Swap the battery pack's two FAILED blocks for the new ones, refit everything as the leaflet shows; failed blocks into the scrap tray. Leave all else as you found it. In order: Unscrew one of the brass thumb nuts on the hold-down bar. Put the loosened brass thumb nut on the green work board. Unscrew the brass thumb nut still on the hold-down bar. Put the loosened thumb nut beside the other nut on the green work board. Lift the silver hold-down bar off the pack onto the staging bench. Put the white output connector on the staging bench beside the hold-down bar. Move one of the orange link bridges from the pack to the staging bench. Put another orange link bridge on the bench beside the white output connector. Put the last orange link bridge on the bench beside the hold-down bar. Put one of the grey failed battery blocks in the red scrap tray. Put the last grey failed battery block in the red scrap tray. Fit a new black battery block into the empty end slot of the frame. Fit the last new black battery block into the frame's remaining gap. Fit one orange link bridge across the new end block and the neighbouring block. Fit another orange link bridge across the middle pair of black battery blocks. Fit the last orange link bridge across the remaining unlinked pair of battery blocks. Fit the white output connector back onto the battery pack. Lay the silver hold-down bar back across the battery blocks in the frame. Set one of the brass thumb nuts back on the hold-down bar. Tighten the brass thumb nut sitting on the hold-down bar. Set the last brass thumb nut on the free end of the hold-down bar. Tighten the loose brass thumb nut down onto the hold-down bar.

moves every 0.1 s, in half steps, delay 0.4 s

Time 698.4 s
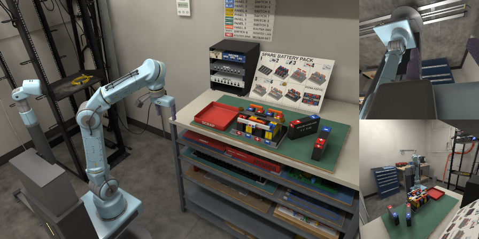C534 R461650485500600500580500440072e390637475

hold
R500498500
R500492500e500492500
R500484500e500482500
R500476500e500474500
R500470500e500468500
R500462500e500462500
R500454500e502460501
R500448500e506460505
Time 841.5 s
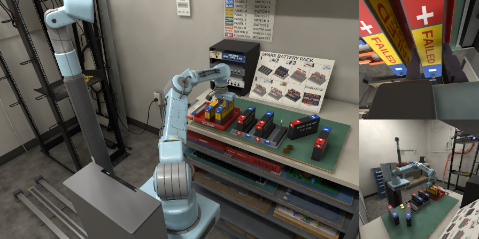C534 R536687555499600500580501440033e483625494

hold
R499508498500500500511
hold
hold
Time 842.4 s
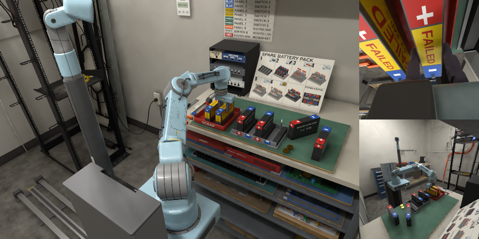C534 R537690555500600500580500440033e482627495

R497458503
R498438501
R507436496500508500496
R518454490500520500500
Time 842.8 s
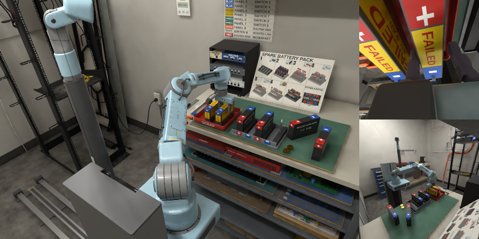C534 R536691554500600500580500440045e482627495

R534476481498538501486
R551490470497560503500
R567496460497578505500
R577500457497590505500e544522501
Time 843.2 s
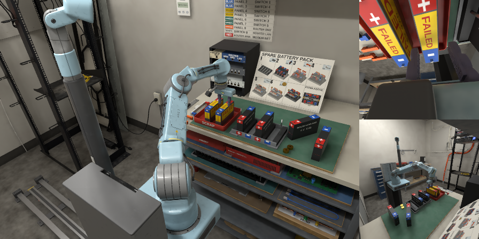C534 R537679554500600500578500438044e483622493

R580500454499594504503e549526504
R581502456499594504500
R580502454502594506504
R582504454502596506500
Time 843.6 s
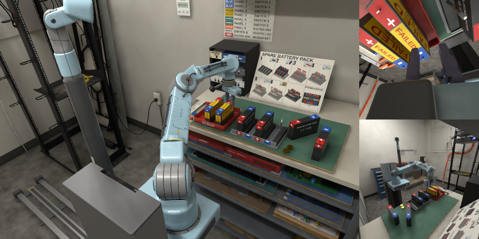C534 R547676548498600499546500411030e490622492

R583504456501596504500e554528492
R585504455503596503500e554532492
R585506455505596503505
R585504455505596503500
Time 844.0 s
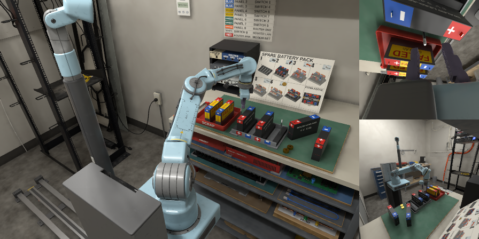C534 R565676539494600502476500403036e501627492

R583504456504596501500
R585504455506596500500e552534484
R586504455506596498504e555536481
R588506452506598498500e556536477
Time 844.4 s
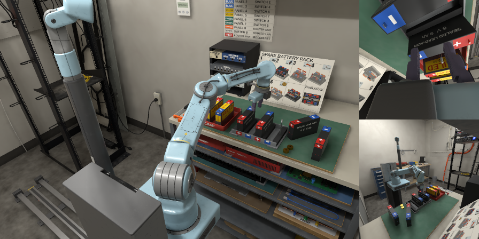C534 R584677529494599509417500444041e513633490

R584506453505594496500
R582506454505594496500
R581506456505590496500
R575508458503584495500
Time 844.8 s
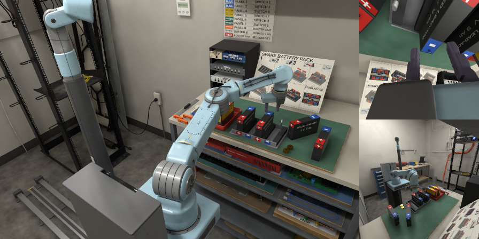C534 R602677520502599514401500513045e525640486

R562508464503570495500
R543506476501548496500
R523502487501526498500
R509500495501510498500
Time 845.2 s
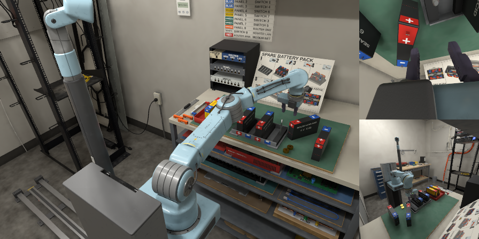C534 R620678510513598512433500574045e538646479

hold
hold
hold
R502512499
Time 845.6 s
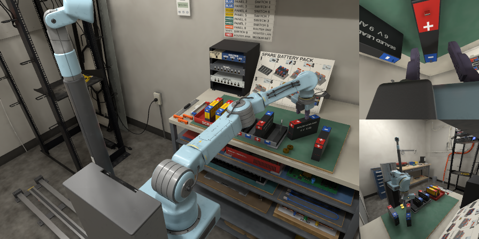C534 R631680504519598507467500594045e546647472

R502524501e501520502
R502536501e497528505
R500540500e499528509
R499536502
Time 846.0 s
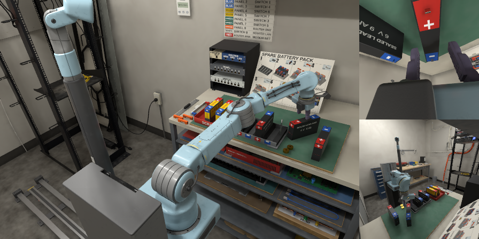C534 R631680504520598507468500595045e546648473

R498526507
R497514505
hold
hold
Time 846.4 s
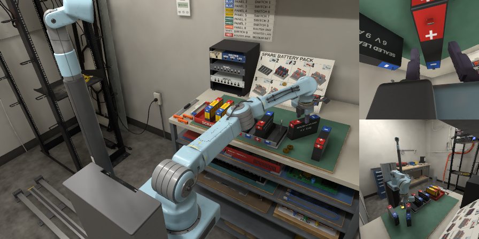C534 R631687504520598507468500595045e546653474

R500500500500500500480
hold
hold
hold
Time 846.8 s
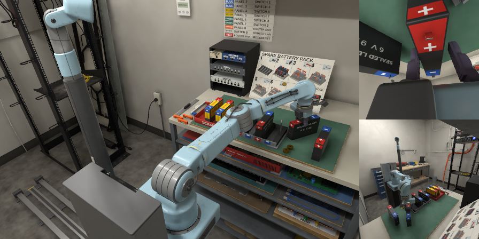C534 R631690505520598507467500595045e545655474

hold
hold
hold
hold
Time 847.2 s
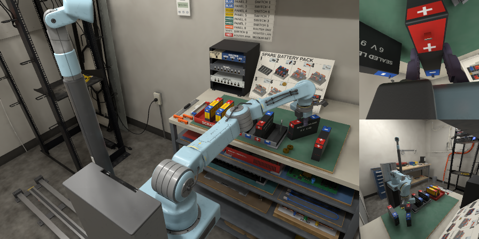C534 R631690505520598507468500595034e545655474

R500498500
R500488500
R500476500
R500464500
R500458500
R500462500
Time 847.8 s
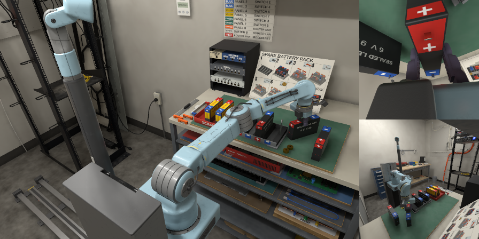C534 R631690505520598507468500595033e545655474

hold
R499486498
hold
R498490501
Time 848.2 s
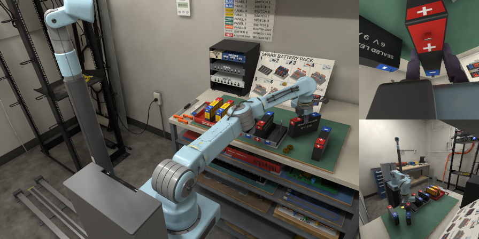C534 R631686505519598506467500595033e546652473

R498480501504496499500
R496468501504490499500
R490462503501476498500
R485462507501462498500
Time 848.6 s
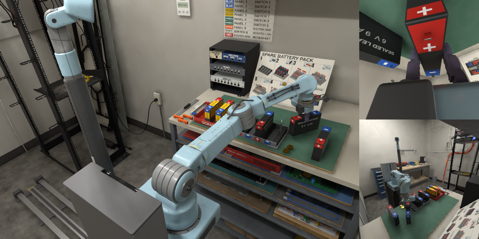C534 R631684505519598506467500595033e546650473

R480460508502448499500
R478456509502438499500e491476505
R476454510504434499500e492474502
R476454510502434499500e499466496
